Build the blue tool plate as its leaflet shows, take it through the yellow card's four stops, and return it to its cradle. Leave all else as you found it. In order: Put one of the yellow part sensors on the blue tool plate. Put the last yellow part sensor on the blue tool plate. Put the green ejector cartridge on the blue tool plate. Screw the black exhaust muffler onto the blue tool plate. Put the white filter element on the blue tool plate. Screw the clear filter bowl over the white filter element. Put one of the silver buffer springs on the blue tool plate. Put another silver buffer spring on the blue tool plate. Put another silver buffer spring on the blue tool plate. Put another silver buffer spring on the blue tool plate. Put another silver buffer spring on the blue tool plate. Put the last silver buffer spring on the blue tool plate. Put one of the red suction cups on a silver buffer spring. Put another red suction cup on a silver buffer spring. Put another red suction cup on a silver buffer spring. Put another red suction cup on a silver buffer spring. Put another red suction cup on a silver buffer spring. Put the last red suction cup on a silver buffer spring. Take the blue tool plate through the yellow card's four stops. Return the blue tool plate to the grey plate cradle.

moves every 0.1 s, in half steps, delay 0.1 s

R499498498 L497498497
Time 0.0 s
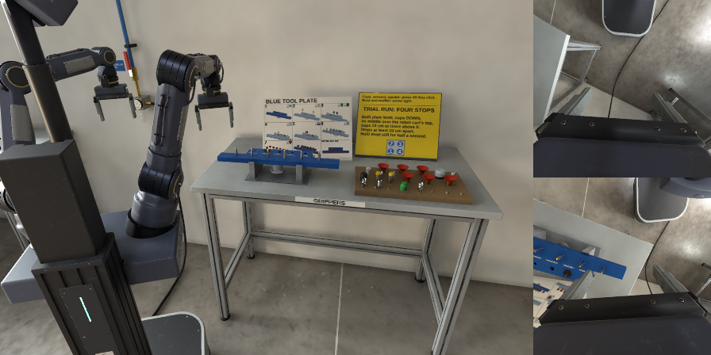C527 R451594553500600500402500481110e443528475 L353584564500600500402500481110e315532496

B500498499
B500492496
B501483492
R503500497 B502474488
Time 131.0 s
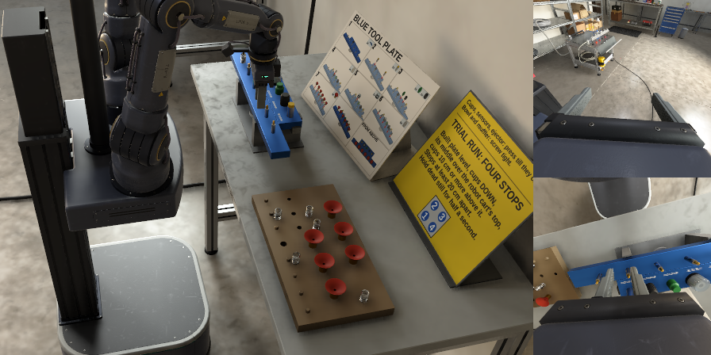C541 R510745598500600501487499599030e458654552 L340704696425541448443500582110e417653661

R520500385
R520506385500496500500
R520514385500494500500
R520522389498494500500
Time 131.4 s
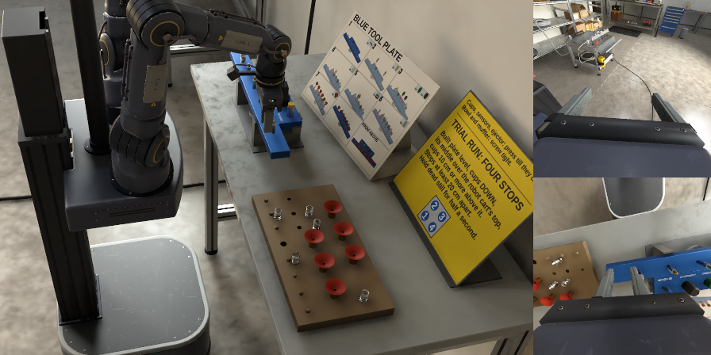C541 R514746574500600501484499599030e455654536 L340704696425541448443500582110e417653661

R520528387498496498500
R520530387498496498500
R518530389500494500500
R518530389500494500500
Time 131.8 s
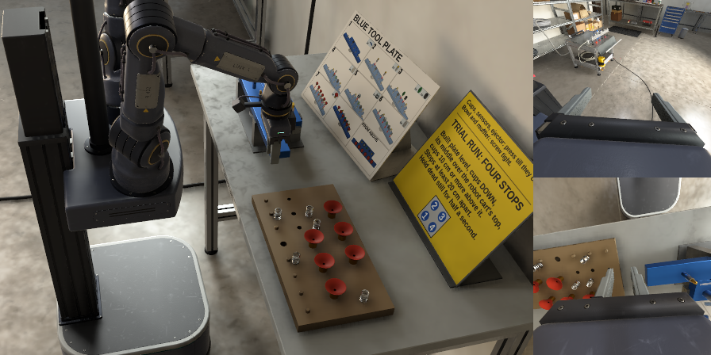C541 R518752551500600500480500598030e454655528 L339704696425541448443500582110e417653661

R519532393498494500500
R514532412498496498500e523500516
R511530437500496498500e526500520
R506528466e523502516
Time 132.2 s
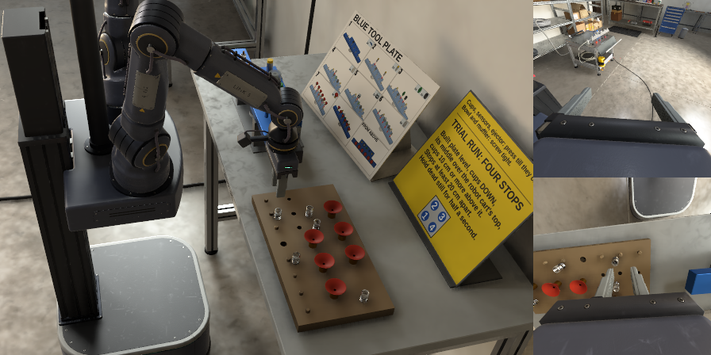C541 R521759530500600500476500597030e457656529 L340704696425541448443500582110e417653661

R502524487e520504511
R500516500
R500508500
hold
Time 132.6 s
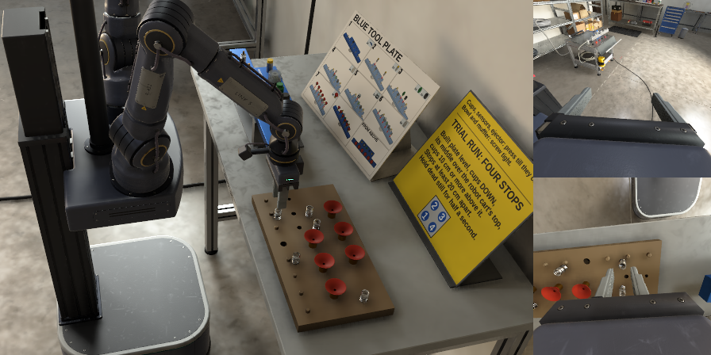C541 R522763528500600500475500597030e461656531 L340704696425541448443500582110e417653661

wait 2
R498500500
R498502500
R500510502
R500522502
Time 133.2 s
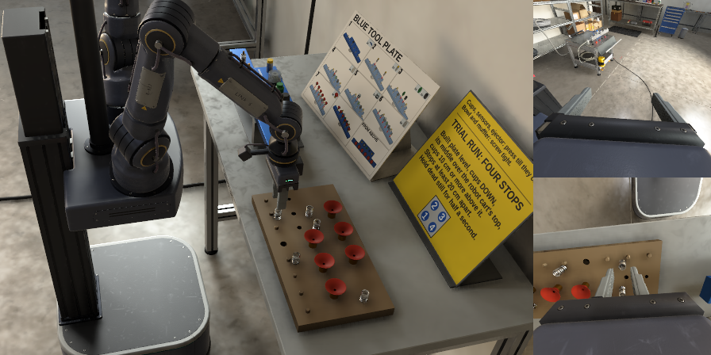C541 R522764528500600500475500597030e461656532 L340704696425541448443500582110e417653661

R500536500
R500544498
R500538500
R500524500
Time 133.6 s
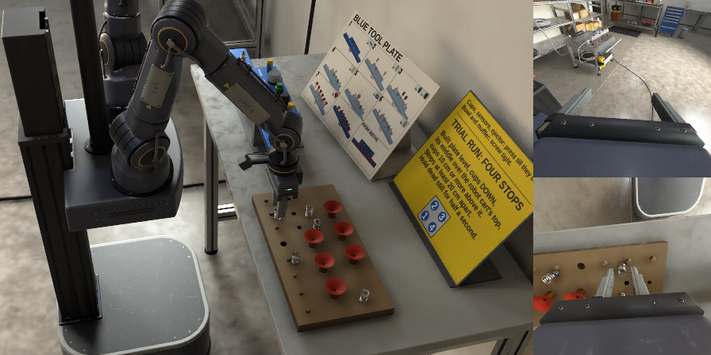C541 R522772528500600500475500597030e467657535 L340704696425541448443500582110e417653661

R498510500
hold
hold
R498498498500500500483
hold
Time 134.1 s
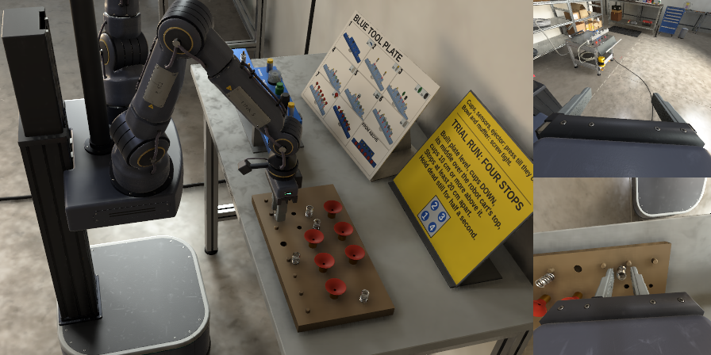C541 R522774528500600500475500597030e469658536 L340704696425541448443500582110e417653661

R500500500
R500500500
hold
hold
hold
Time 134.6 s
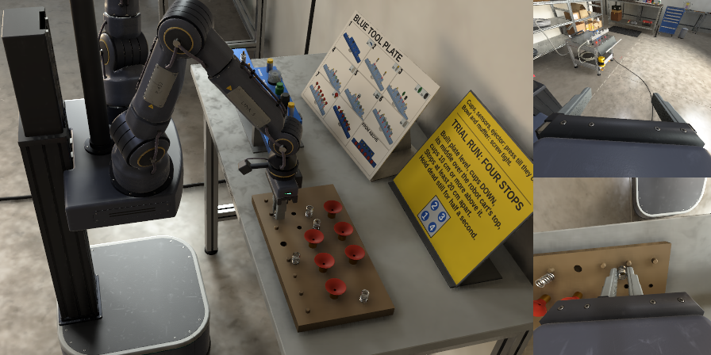C541 R522774528500600500475500597017e469658536 L340704696425541448443500582110e417653661

R498500498500500500495
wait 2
R500500500
R500496500
R500484500
R500470498
R500454498
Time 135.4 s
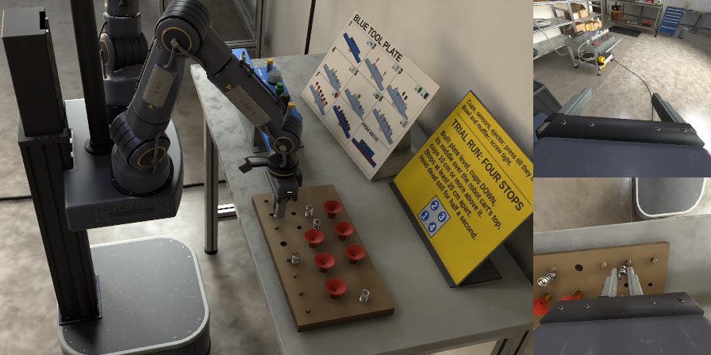C541 R522772528500600500475500597017e469658535 L340704696425541448443500582110e417653661

R499444504
R494442525
R489444551
R486450578
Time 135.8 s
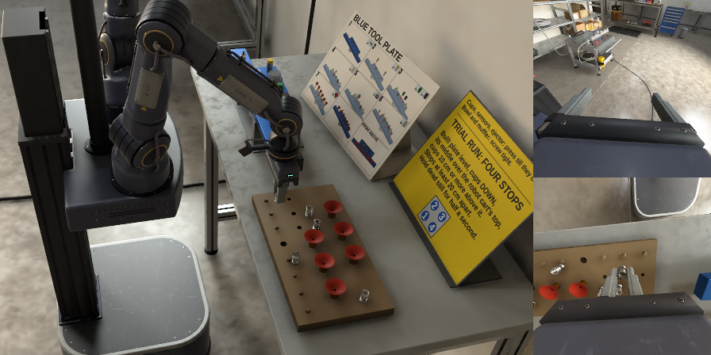C541 R522761531500600500475500597017e460656531 L340704696425541448443500582110e417653661

R483456597
R481458605
R481458607
R482458605
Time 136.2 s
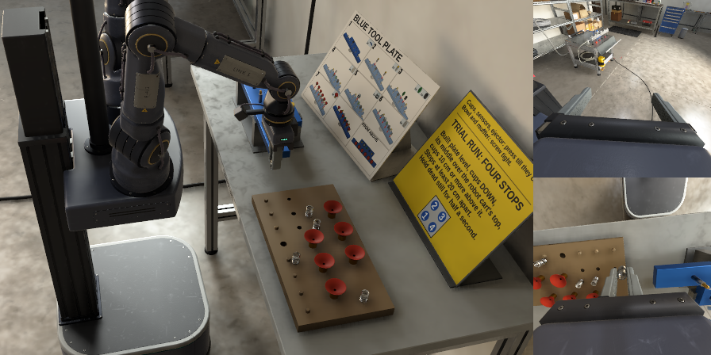C541 R518752551500600500475501597017e454655529 L339704696425541448443500582110e417653661

R482460605
R481464607
R479472609e507494552
R481482609
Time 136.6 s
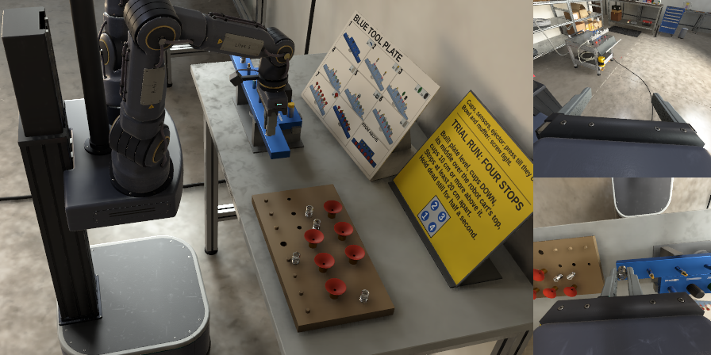C541 R515744574500600500475500597017e454654533 L340704696425541448443500582110e417653661

R482490611
R480494613
R479494609
R481494609
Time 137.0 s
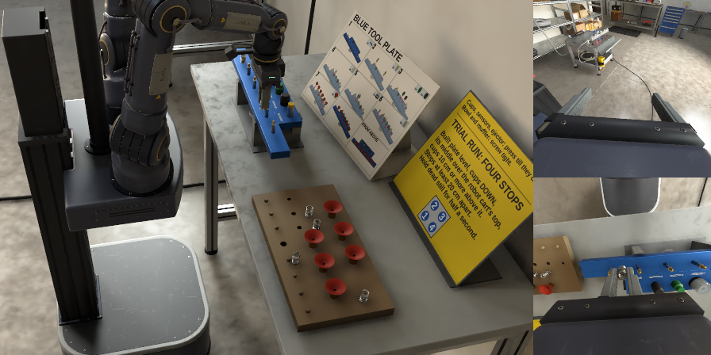C541 R511742597500600499475501597017e456654547 L340704696425541448443500582110e417653661

R480494611
R482494611
R481494609
R480494611
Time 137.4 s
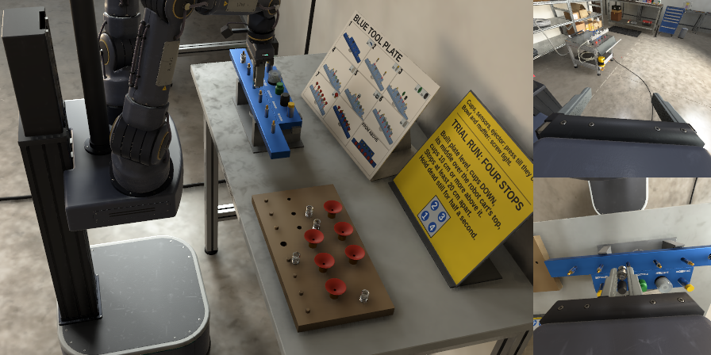C541 R507740620500600500475500597017e458655563 L339704696425541448443500582110e417653661

R480494611e499526586
R481494609
R481496605
R484502588
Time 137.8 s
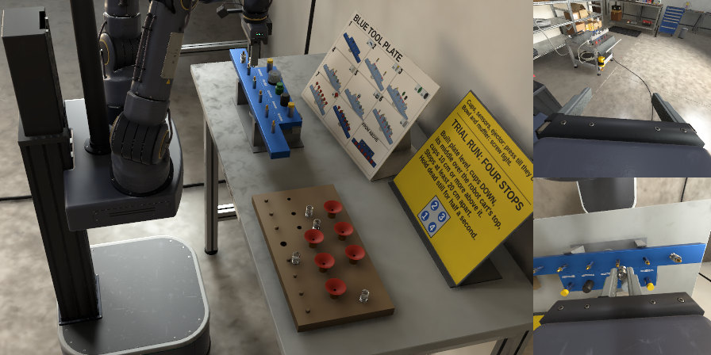C541 R503739644500600500475500597017e459661580 L339704696425541448443500582110e417653661

R487510563
R494516534
R498520511
R500516498
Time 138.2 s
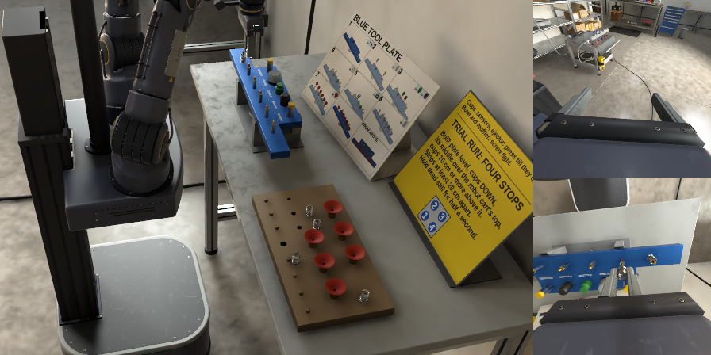C541 R501742656500600500475500597017e460666591 L340704696425541448443500582110e417653661

R499510496
hold
hold
hold
R500504498
